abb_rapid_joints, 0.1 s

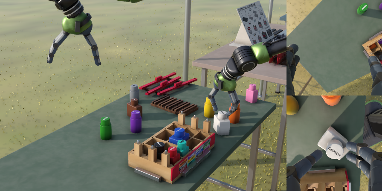R joints -9 -37 106 -36 -40 -123, 255 -236 878, 0 -1 -100, -90 44 0, 44, tips 0 -31 145, 12 30 147, -12 30 146. L joints -8 61 29 20 -115 32, 736 88 1164, 17 -2 -99, -92 -36 -15, 126, tips 0 75 145, 12 -74 147, -12 -74 147. Torso joints 841. Base. Camera 310 1200 1529, 17 -91 -39, -98 -18 -1
T_ROB_R: MoveAbsJ [-9.1,-36.9,105.6,-35.9,-40.0,-122.6], vmax, fine, tool0;
T_ROB_R: g_MoveTo 44.2;
T_ROB_R: Set_thumb [0.0,-31.1,145.3];
T_ROB_R: Set_index [11.5,30.2,146.8];
T_ROB_R: Set_middle [-11.5,30.1,146.5];
T_ROB_L: MoveAbsJ [-8.5,60.9,29.0,20.2,-114.8,32.0], vmax, fine, tool0;
T_ROB_L: g_MoveTo 126.1;
T_ROB_L: Set_thumb [0.0,75.2,145.4];
T_ROB_L: Set_index [11.5,-74.1,146.5];
T_ROB_L: Set_middle [-11.5,-74.1,146.5];
Set_torso [841.2];
Set_base [0.0,0.0,0.0];

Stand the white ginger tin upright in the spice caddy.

T_ROB_R: MoveAbsJ [-9.4,-35.8,102.2,-37.8,-38.2,-120.0], vmax, fine, tool0;
T_ROB_R: g_MoveTo 44.4;
T_ROB_R: Set_thumb [0.0,-31.7,145.2];
T_ROB_R: Set_index [11.5,30.1,146.9];
T_ROB_R: Set_middle [-11.5,30.2,146.4];
T_ROB_L: MoveAbsJ [-8.5,60.8,29.3,20.2,-114.9,32.1], vmax, fine, tool0;
